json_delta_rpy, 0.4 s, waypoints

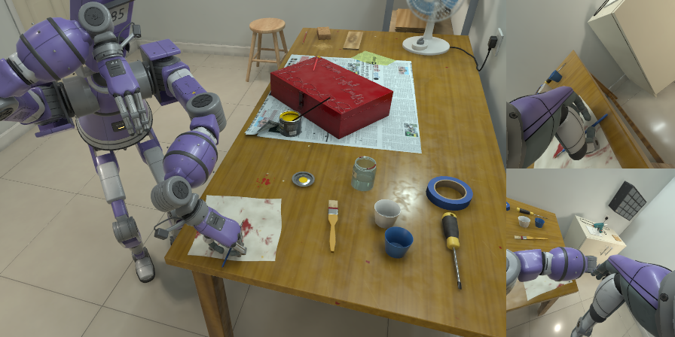R 458 22 304, 0 0 -100, 100 0 0, 96, tips 15 -12 123, 21 106 124, 4 106 125, -13 107 122. L 706 114 7, -12 13 -98, -71 -71 0, 6, tips 17 -32 106, 18 -62 108, 6 -44 74, -10 -40 66. Camera 1293 -64 767, -71 32 -63, 45 89 -6

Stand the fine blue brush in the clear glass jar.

{"right": {"position": {"x": -0.1, "y": -0.1, "z": 0.1}}, "left": {"position": {"x": -0.4, "y": -0.1, "z": -14.7}, "grip": 0.07, "thumb": {"thumb_x": 0.0, "thumb_y": 0.1, "thumb_z": 0.1}, "index": {"index_x": -0.2, "index_y": -0.2, "index_z": 0.1}, "middle": {"middle_x": 0.0, "middle_y": 0.0, "middle_z": 0.1}, "ring": {"ring_x": 0.0, "ring_y": 0.0, "ring_z": 0.6}}}
